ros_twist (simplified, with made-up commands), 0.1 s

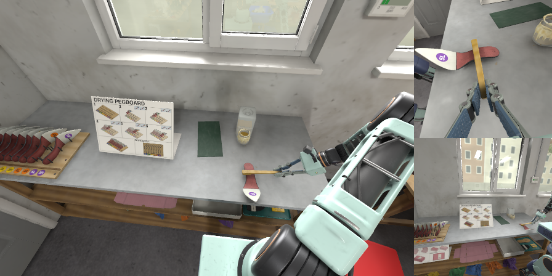R 440 -155 46, 2 71 -70, 99 6 9, 13. Base. Head 6 49. Camera -2 144 761, 66 7 -75, 10 -99 0

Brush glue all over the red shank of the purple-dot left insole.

twist: {linear: {x: 0.005, y: -0.129, z: 0.002}, angular: {x: 0.00, y: 0.00, z: 0.00}}
gripper: {position: 0.009}
cmd_vel: {linear: {x: 0.000, y: 0.000}, angular: {z: 0.00}}
head: {pan: 0.00, tilt: 0.00}
